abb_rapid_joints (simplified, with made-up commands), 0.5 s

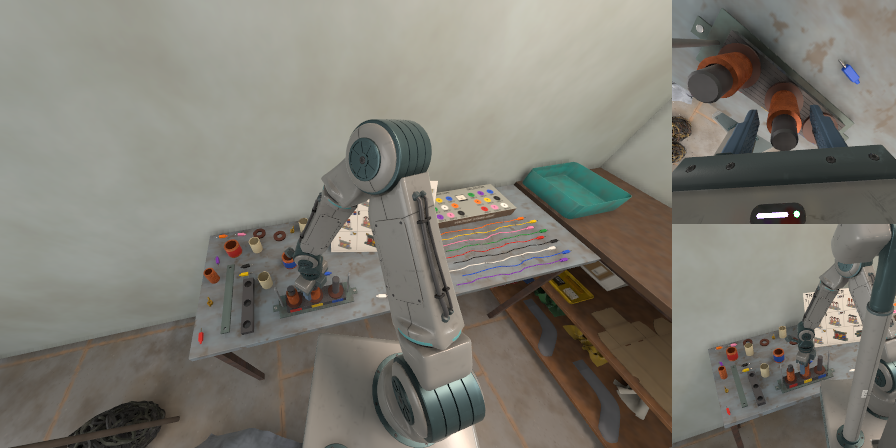R joints -22 38 26 130 -48 21 25, 331 266 90, 1 1 -100, 90 -44 1, 59. Torso joints 601. Base. Head 6 49. Camera 1 158 810, 66 7 -75, 10 -99 0
MoveAbsJ [-22.1,38.0,25.8,129.8,-48.1,21.2,25.3], v10, fine, tool0;
g_MoveTo 59.3;
Set_torso [601.0];
Set_base [0.0,0.0,0.0];
Set_head [5.8,48.7];

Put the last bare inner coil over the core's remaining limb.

MoveAbsJ [-14.7,31.3,36.3,128.8,-38.5,29.9,17.4], v150, fine, tool0;
Set_head [5.9,48.7];
